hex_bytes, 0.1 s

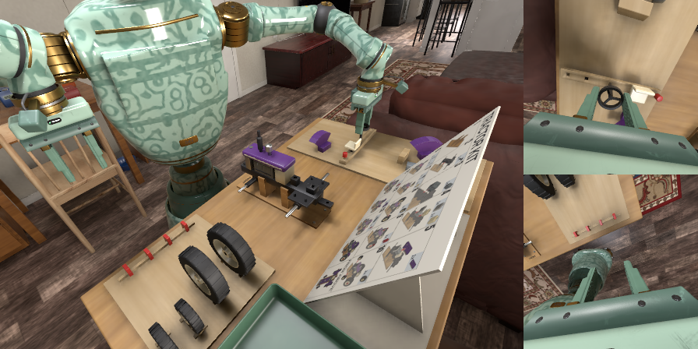R -365 266 402, 1 100 0, -77 0 -64, 47. L 280 417 739, 0 100 0, -64 0 -76, 41. Base. Camera 498, -6 61 79, 100 9 0

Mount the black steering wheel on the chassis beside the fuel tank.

80080080080080080092280C81A766800800800B85800800800
